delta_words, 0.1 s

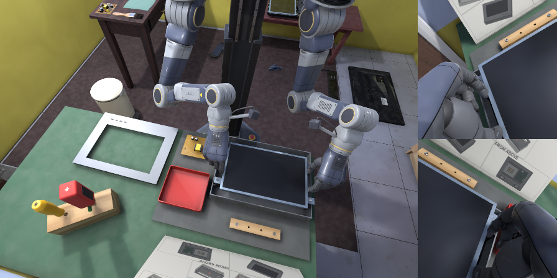R 55 652 300, 15 99 -3, -24 1 -97, 29, tips 14 16 124, 15 77 126, 6 43 74, -10 40 66, -21 39 60. L 334 650 237, -15 99 4, 22 0 98, 29, tips 14 -16 124, 15 -77 125, 6 -43 75, -10 -40 66, -22 -39 60. Base. Camera 1576, 1 86 52, 100 -1 0

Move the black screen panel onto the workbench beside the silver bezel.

R up 1 away 3 ccw 1 tipright 1 close 1t518501499i502500500m499500500r500500500l500500500 L left 21 away 6 cw 1 tipleft 1 close 2t516499500i503501501m500500500r500499500l500500500 B500500500
